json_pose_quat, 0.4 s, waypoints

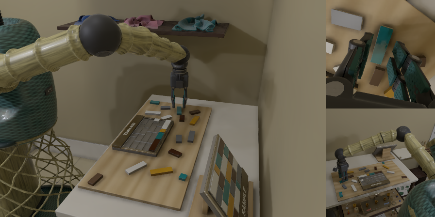R 755 149 61, -1 0 -100, 100 8 -1, 36. Base. Camera 835 -987 617, -12 88 -46, 99 13 -2
{"arm": {"position": [0.755, 0.149, 0.061], "rotation": [0.001, -0.678, -0.735, 0.003], "gripper": 0.036}, "base": [0.000, 0.000, 0.000]}

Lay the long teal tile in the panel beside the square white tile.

{"arm": {"position": [0.755, 0.148, 0.037], "rotation": [0.001, -0.679, -0.734, 0.003]}}
